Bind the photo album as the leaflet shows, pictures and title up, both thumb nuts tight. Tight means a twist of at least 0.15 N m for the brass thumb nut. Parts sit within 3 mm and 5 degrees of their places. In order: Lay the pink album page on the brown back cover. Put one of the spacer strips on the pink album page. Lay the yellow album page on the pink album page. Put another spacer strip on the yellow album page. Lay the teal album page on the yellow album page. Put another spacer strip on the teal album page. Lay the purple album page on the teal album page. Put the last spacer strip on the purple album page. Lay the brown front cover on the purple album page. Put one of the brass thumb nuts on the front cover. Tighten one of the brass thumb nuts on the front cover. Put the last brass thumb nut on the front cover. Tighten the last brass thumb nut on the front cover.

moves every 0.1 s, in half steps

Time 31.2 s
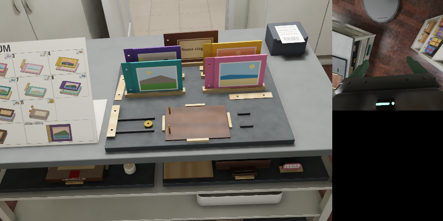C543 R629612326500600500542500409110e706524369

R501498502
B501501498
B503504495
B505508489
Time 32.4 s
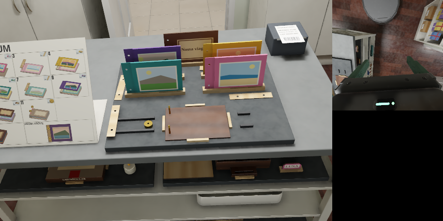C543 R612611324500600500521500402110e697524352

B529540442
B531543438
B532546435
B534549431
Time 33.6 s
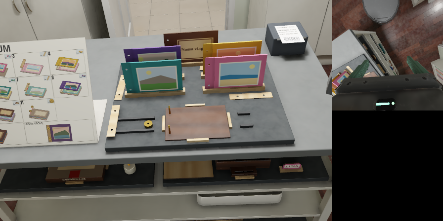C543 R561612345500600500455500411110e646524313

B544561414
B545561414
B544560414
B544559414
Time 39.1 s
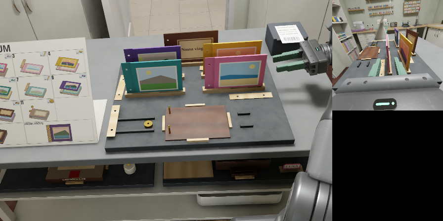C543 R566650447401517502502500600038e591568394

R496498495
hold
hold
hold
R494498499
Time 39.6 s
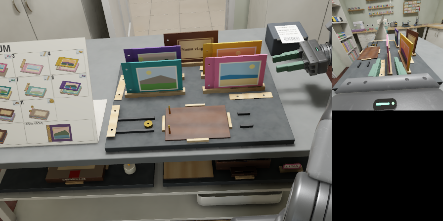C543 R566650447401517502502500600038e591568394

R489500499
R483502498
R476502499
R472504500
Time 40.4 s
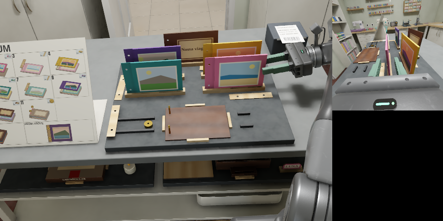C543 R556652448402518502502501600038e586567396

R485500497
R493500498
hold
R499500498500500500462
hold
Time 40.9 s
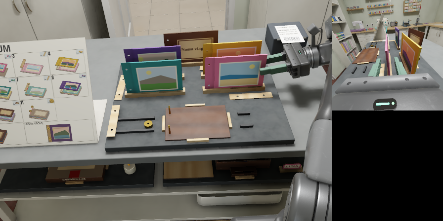C543 R555652448402518502502501600038e585567396

hold
hold
hold
hold
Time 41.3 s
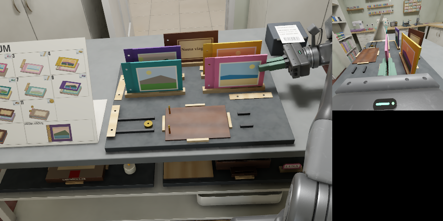C543 R555652448402517502502500600004e585567396

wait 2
R497492497
R497484497
R497470497
R497460497
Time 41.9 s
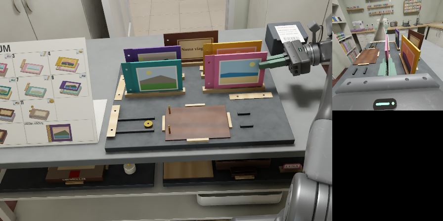C543 R555649448402518502502500600004e584565394

R496456495496500501500
R491458492490502500500
R481470482477502500500
R472486471463502499500
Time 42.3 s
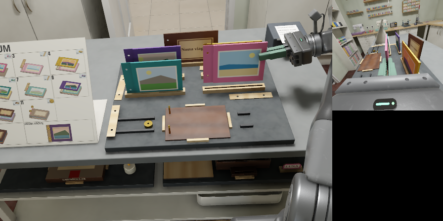C543 R553641446402518501503509600004e582559390

R463502463449504500500
R456510458439504498500
R452514457436504498500
R452514457435504496500
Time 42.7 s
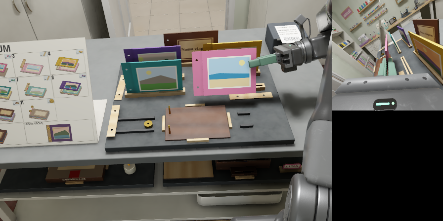C543 R544643438402518496506550586004e577556389

R453514455435504496500
R453514455437504495500
R453514455435504493500
R453514455435504493500
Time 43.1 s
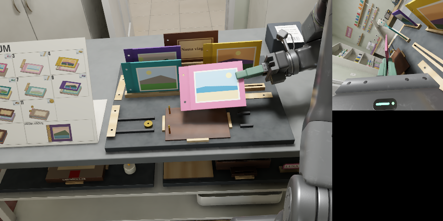C543 R534646429402517491510585552004e572555389

R453514455437504492500
R455514457440502490500
R463516463450502492500
R473520473461502493500
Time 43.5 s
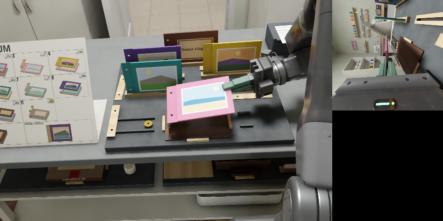C543 R524650420403518486516598511004e567554390

R485522484476500496500
R494522492490500498500
R497516497
R499508498
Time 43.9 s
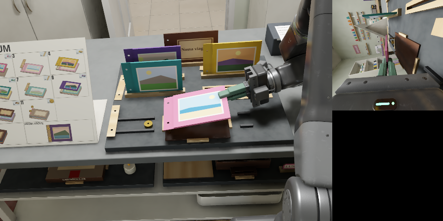C543 R522654419403518484518598500004e566557393

R500504497
hold
hold
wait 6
R500500500
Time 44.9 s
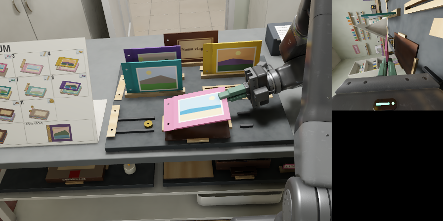C543 R522655418403518484519598500004e566557393

R501504502
R501506502498500501500
R501508502
R500508500
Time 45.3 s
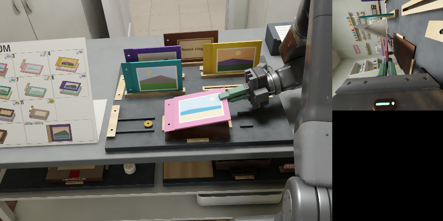C543 R522657419403518484518598499004e567559395

R499508498
R497508497501500494500
R496510498501500492500
R496508498501500489500
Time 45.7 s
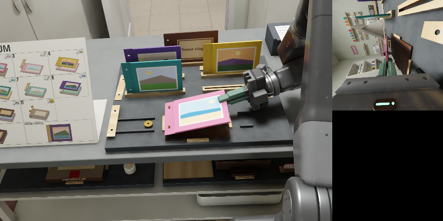C543 R522659419404522484522598499004e566559395

R496508498501500489500
R496504498501500492500
R497504500498500494500
hold
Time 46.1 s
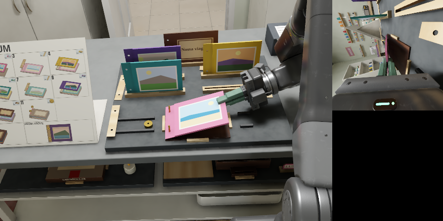C543 R521660419405528484528596499004e564557394

hold
R500498497
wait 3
R499498498502500499540
R499498498502500499540
R499500498500500500540
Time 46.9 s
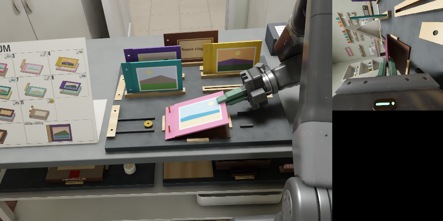C543 R521660419405528484529596499017e564557393

R500500497500500500540
R500498497500500500534
hold
hold
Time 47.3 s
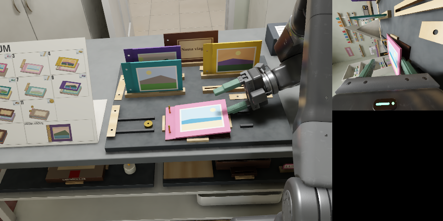C543 R521660419405528484529596499072e564557393

hold
R499500498
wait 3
R504498499
R512498498
R522496498
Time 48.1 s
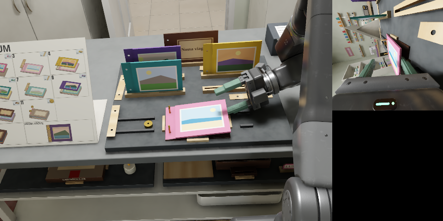C543 R523660419405528484529596499072e565557393

R526492497
R517486496505494496500
R499480493511486491468
R466480489519472485500
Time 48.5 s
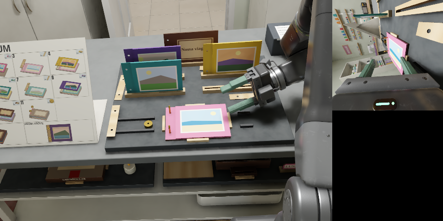C543 R526658419407532481531595504072e565554391

R435484486525460480500
R416488486531452478500
R412490487535448477500
R416494486536444478500
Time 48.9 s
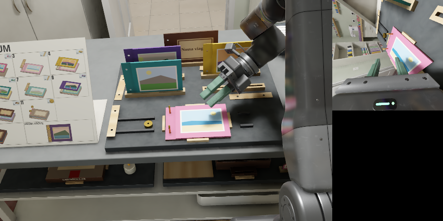C543 R510655416424552460539585536040e547548385

R420494487536444481500
R424496489534444485500
R428496491536444487500
R432498493537444488500
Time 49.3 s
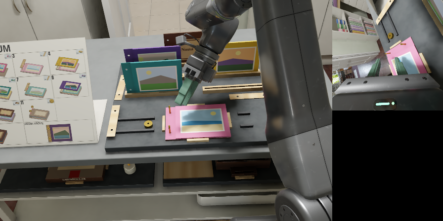C543 R493654415452572450526566571040e530545378

R435498493535442489500
R438498494534442491500
R441498497533442494500
R443500497533440496500
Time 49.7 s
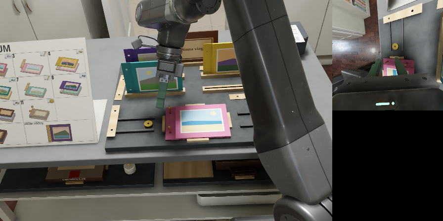C543 R479654414479587456494544590040e516544371

R445502499533440496500
R448502499532440498500
R449500500530440496500
R452502501530440496500
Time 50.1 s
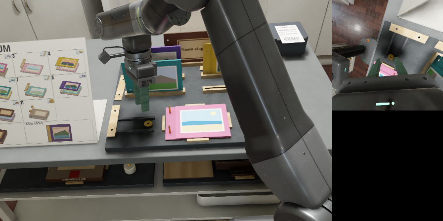C543 R467655415499596473454523585040e506545364

R452502501530438499500
R453502499528438500500
R454502501528438500500
R456504503528438500500
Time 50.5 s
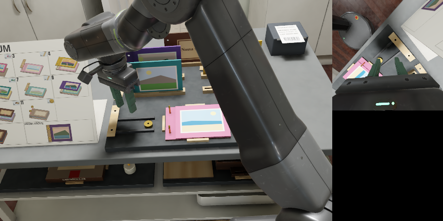C543 R458656415507599493423510563040e499545357

R457506501528438500500
R459508500527440501500
R464510501524444501500
R473514501521454501500
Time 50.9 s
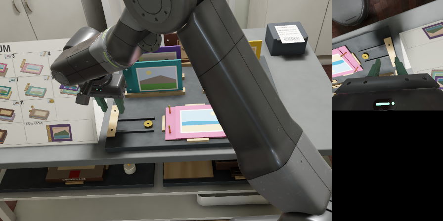C543 R447658416504598518402501518040e496545352

R482520500514468501500
R490518498508484501500
R499514498503494500500
R503506500
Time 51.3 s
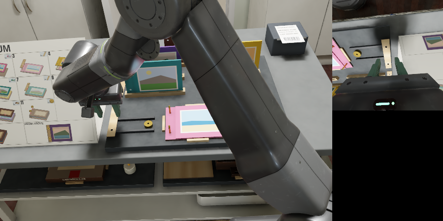C543 R444662416501597526400500502040e494546351

R503502500
hold
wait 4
R504498499
hold
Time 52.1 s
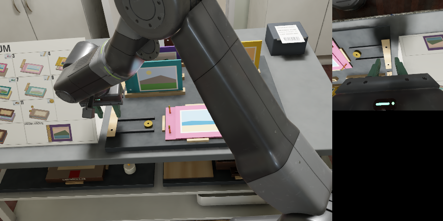C543 R444662416501597526400500502040e494546351

hold
hold
R503504497
R503512497
R503522497
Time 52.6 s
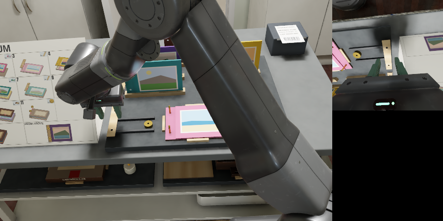C543 R445663416501597526400500502040e493546352

R505528496
R505528496
R503524497
R502514499
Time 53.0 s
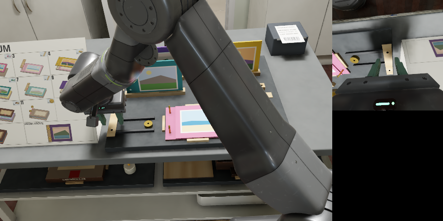C543 R445670416501597526400500502040e491549353

R502506499
R502500499
R502500499
R502498499500498500460
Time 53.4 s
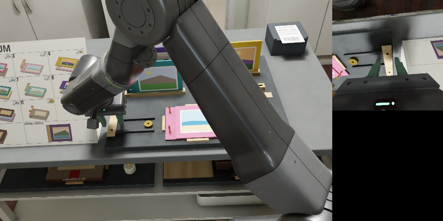C543 R445671416501597526400500502040e490549353

R502498499
R502498499500500500500
hold
hold
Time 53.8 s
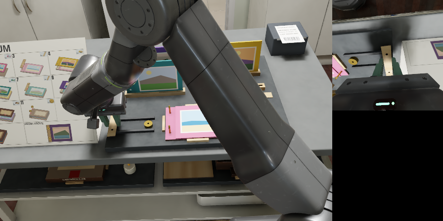C543 R445671416501597526400501502023e490549353

hold
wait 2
R502492499
R502484499
R502474499
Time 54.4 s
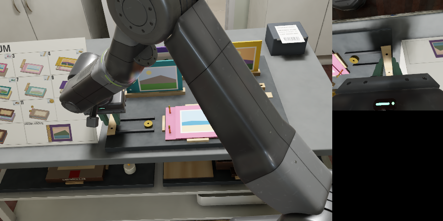C543 R445669416501597526400501502023e491549353

R504464499
R510460497
R520460496
R545468495
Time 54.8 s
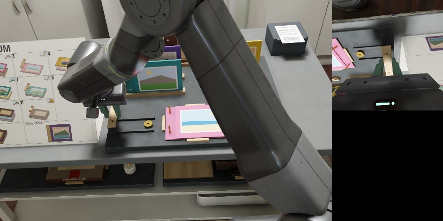C543 R448661415501597526400500501023e495544351

R569476493
R593484491
R606490488
R611494487
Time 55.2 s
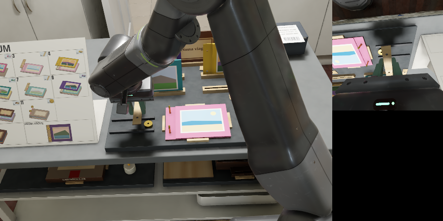C543 R468658413500597526400500501023e507537348

R606496488
R589500489
R569506493
R542516494
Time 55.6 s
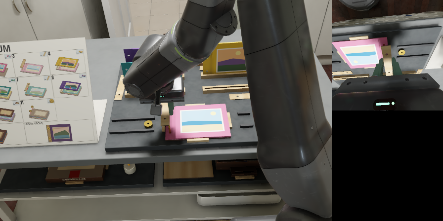C543 R485659411501597526400500502023e517532346

R519520498
R506516498
R502508499
R502504499
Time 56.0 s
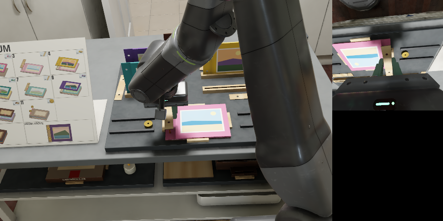C543 R486662411501597525400501502023e516533347

R502500499501500502500
hold
R503498500
hold
hold
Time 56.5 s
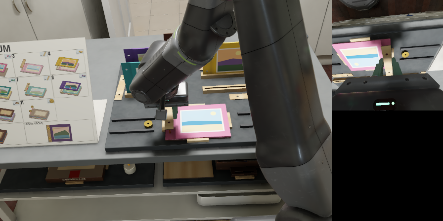C543 R486662411500597526400500502023e516533347

hold
R502502499500502503500
R500504497501502504500
R500506497501500507500
R502508499501500507500
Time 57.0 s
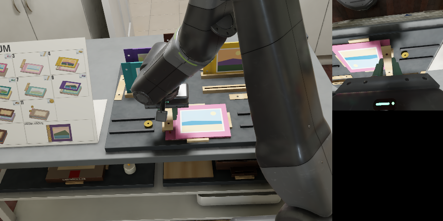C543 R486663411498596526400497502023e516533348

R502512499499502506500
R502518499
R502524499
R502526499
